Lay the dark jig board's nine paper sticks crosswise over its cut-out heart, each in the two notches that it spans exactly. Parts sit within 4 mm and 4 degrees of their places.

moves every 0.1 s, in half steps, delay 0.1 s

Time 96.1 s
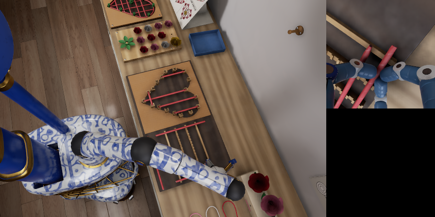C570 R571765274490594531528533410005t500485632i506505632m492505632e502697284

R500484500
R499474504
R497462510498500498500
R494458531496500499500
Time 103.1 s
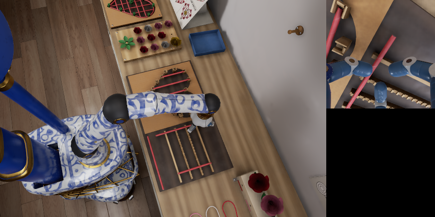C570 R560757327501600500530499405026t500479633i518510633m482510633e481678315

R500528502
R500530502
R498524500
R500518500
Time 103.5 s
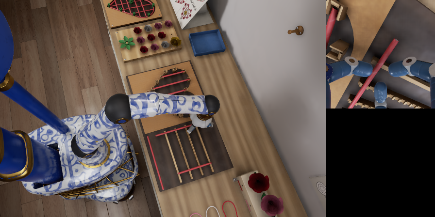C570 R560763327500600500530500405026t500479633i518510633m482510633e482679315

R500514500
hold
hold
hold
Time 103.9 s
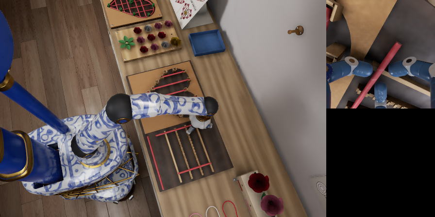C570 R560765327500600500530500405026t500479633i518510633m482510633e483680315

Rt500506500i496498500m504497500
hold
Rt500505500i496498500m505497500
Rt500504500i496498500m505498500
Rt500504500i496498500m505498500
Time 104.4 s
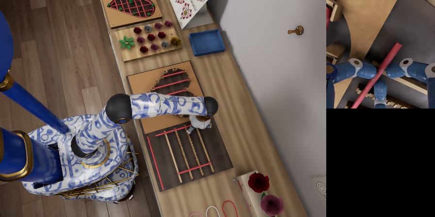C570 R560765327500600500530500405014t500485633i514508633m487507633e483680315

Rt500504500i496497500m505497500
Rt500498500i496497500m505497500
Ri495497499m505496499
Ri495497499m505496499
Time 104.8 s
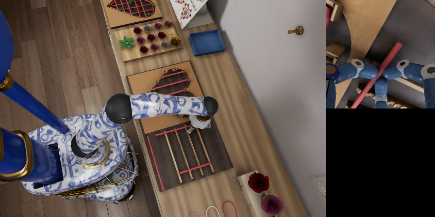C570 R560765327500600500530500405008t500485633i509506633m492505633e483680315

Ri495497499m504497499
Ri496497500
Rt500503498i498499498m503498497
Rt500505497i496498496m505497495
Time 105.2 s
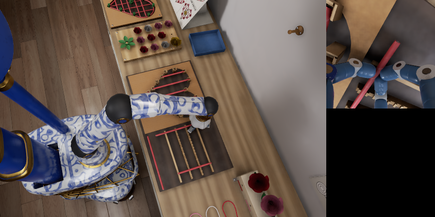C570 R560765327500600500530500405005t500484633i507504633m494504633e483680315

hold
R500496500i496497497
R500486500
R500472502
R499462506502496500500
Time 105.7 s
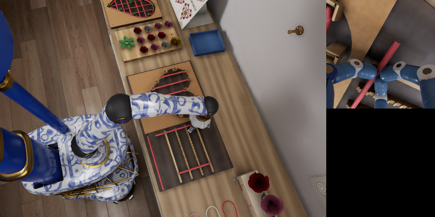C570 R560763327500600500530500405004t500485632i506504632m494504632e482679315

R494458519502486500500
R489458538500472500500
R483470559500456500500
R479486573500446500500
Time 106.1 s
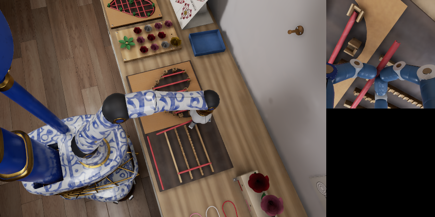C570 R558754333501600500545500411004t500485632i506504632m494504632e479678316

R474496582500440502500
R474500584502438502500
R476500582502438500500
R474500584502438500500
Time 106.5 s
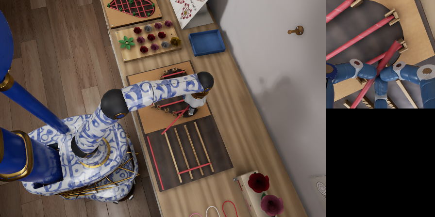C570 R553753352500600501580500441004t500485632i506504632m494504632e479678320

R474500584502440500500
R474500584502438500500
R474500582502438500500
R476500582502440500500
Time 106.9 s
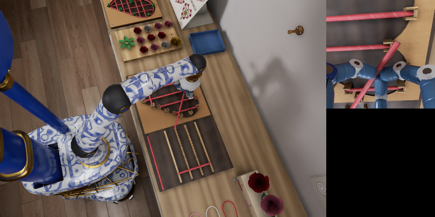C570 R547753370500600501599500484004t500485632i506504632m494504632e480681326

R478500577502444500500e515520522
R480504563502454500500
R486510546502468500500
R493520527502482500500
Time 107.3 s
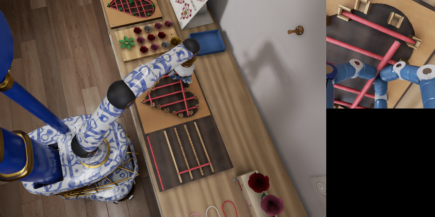C570 R542754386500600502597499524004t500485632i506504632m494504632e483685331

R497524510502492500500
R498516502
R498506500500500500500
R500502500
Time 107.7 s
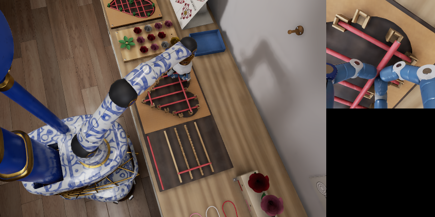C570 R541758388500600502596499529004t500485632i506504632m494504632e483686332

hold
hold
R500508500498500498500
R500516500
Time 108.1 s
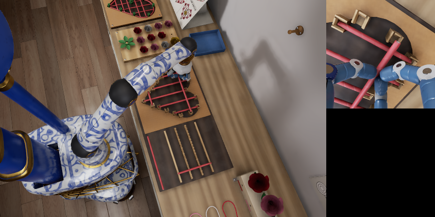C570 R542758388500600502596499529004t500485632i506504632m494504632e483686332

R500518500498500498500
R500516500
R500514500
R500510500
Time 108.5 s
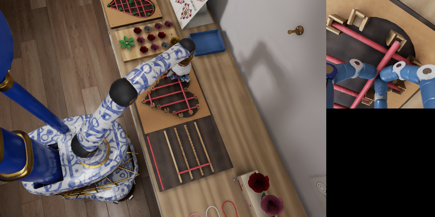C570 R542762389501600500596499529004t500485632i506504632m494504632e483686333

hold
hold
R500500498
hold
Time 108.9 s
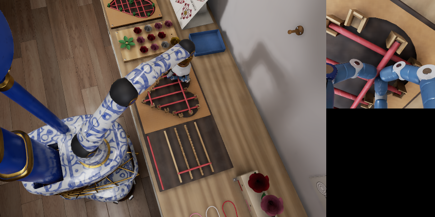C570 R542763389501600500596499529004t500485632i506504632m494504632e483687333

R500500500
Rt500502499i500499498m501499498
Rt500497500i506503500m493503500
Rt500495500i511506500m489506500
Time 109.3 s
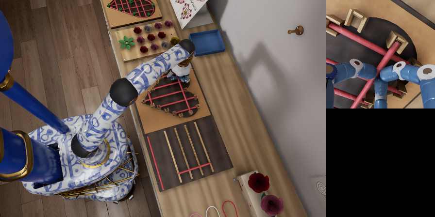C570 R542763389501600500596499529006t500485632i508505632m493505632e483687333

Rt500494501i511506501m489506501
Ri507504501
Rt500499500
Rm499500500
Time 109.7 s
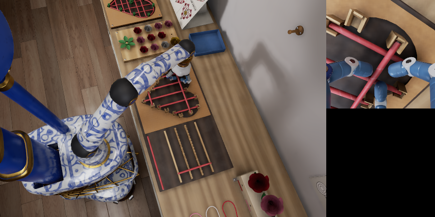C570 R542763389501600500596499529025t500479632i518511633m482511633e483687333

R500498500
R500488500
R500478498
R501466494502502498500
R504456483507506491500
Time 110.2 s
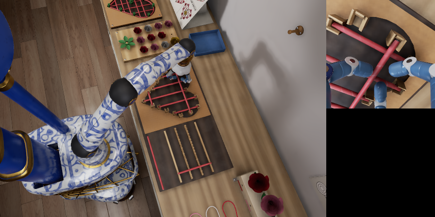C570 R542760388501600501596498529025t500480632i518511633m482510633e482685332

R507452459517516478500
R511456432526526466500
R516468407529536460500
R519484395531542458500
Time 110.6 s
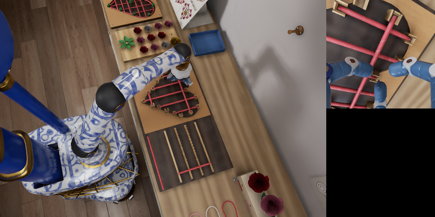C570 R544750377522597514596476513025t500480632i518511633m482510633e466672317

R522494384533546456500
R521500384531546456500
R523502384525546460500
R524502388520544469500
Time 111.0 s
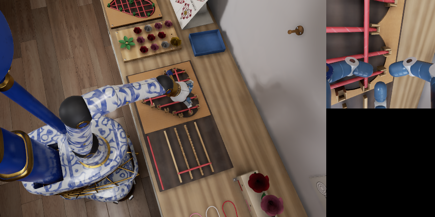C570 R550749355554581521583450476025t500480632i518511633m482510633e450667306

R524502390516544482500
R526500392510542497500
R530498387505546511500
R530498387503546524500
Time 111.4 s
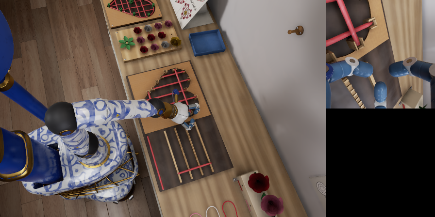C570 R556749328570571508561446442025t500480632i518511633m482510633e444666302

R532498387501548536500
R532498391502548546500
R533498393504548548500
R533502395504548548500
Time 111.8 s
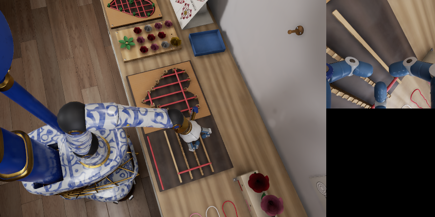C570 R562749302546588489548464420025t500480632i518511633m482510633e459668303

R530512405504544546500
R525524426503534542500
R516530452502522530500
R509534477502512518500
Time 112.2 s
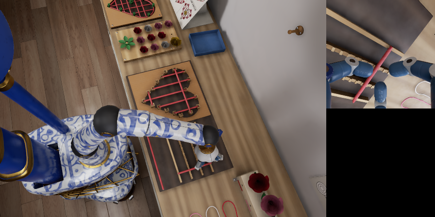C570 R566752284514598483533479408025t500480632i518511633m482510633e478676303

R501524492
R500514498
hold
hold
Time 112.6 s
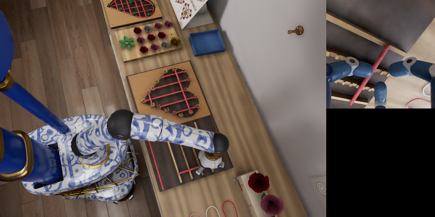C570 R567757281506599484529483406025t500480632i518511633m482510633e485680302

R500500500
hold
R500502500
R502512498
R501524496498500500500
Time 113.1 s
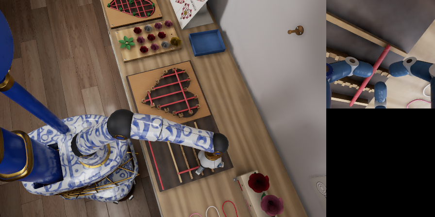C570 R567759281506599484529483406025t500480632i518511633m482510633e485680302

R501526494
R501524496
R501520496
R500512498
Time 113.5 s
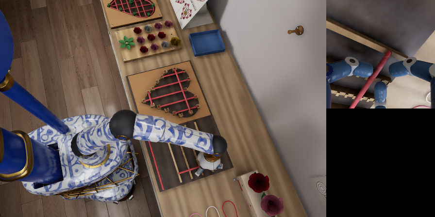C570 R568764280506598483529482406025t500480632i518511633m482510633e487681302

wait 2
R500500500
hold
Rt500503501i498498500m503499500
Rt500505501i496497500m505497500
Rt500505500i496497500
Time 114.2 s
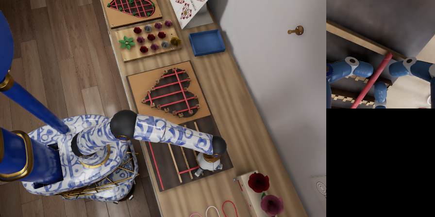C570 R568765279506598483529482406023t500481633i517510633m483510633e487681302

Rt500504500i495498500m505497500
Rt500504500i495498500m505497500
Rt500504500i495498500m505497500
Rt500499500i496497500m501500500
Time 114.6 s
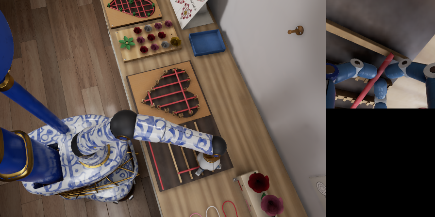C570 R568765279506598483529482406011t500486633i512507633m489506633e487681302

Ri495497500m499500499
Rt500499499i495496499
Ri495496499
Rt500502499i499498498m502499499
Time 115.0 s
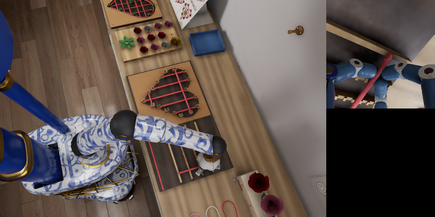C570 R568765279506598483529482406008t500485633i507505633m489506633e487681302

Rt500504497i497497496m505497497
Rt500507496i495496494m507496495
Ri494496495m507496495
R500498500
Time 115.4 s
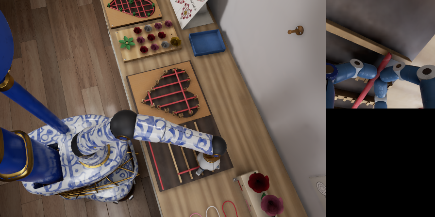C570 R568765279506598483529482406005t500486632i506505632m492505631e487681302

R500490500m505496497
R500478500
R497466506500498500500
R492460515500492502500
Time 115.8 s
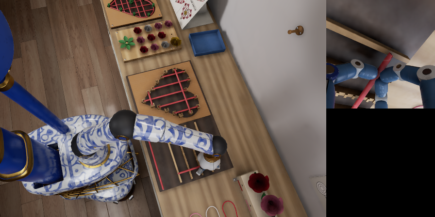C570 R568762280506598483530482406004t500486632i505505632m493505631e485680302

R481460539501482506500
R468466565501470510500
R453478589504458514500
R444492602504452516500
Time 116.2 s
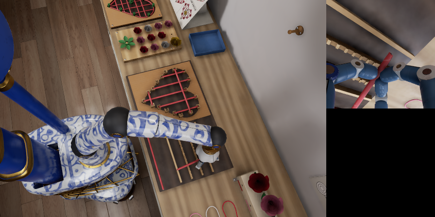C570 R562754291504599484547484413004t500486632i505505632m493505631e479676305

R442498612504448516500
R440500615506446515500
R440500613508446515500
R442500612508446515500
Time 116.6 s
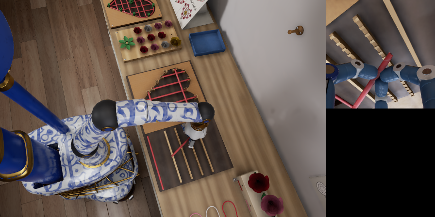C570 R551753312499599487575492434004t500486632i505505632m493505631e473673308

R440500617508446515500
R442500612510448515500
R440500613510446515500
R442500612510448515500
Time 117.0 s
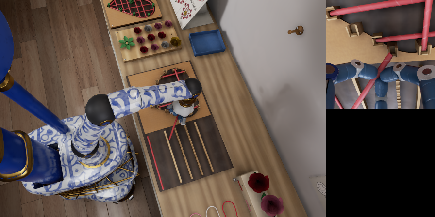C570 R536753340493599492597505475004t500486632i505505632m493505631e469672313

R442500614512448513500
R445502606513450510500
R449504593511456511500
R459508576509464509500e518512518
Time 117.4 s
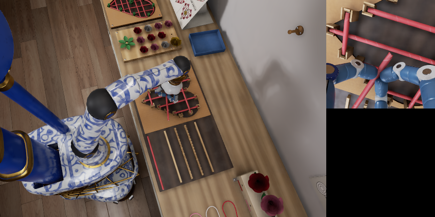C570 R523753365487599495598514515004t500486632i505505632m493505631e470674319

R478518545507478505500
R491524521504490503500
R495520509
R498512502502500500500
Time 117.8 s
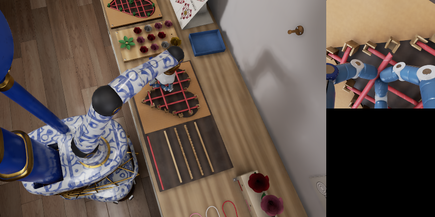C570 R518757374484599496594517530004t500486632i505505632m493505631e473676321

R500506500
hold
hold
hold
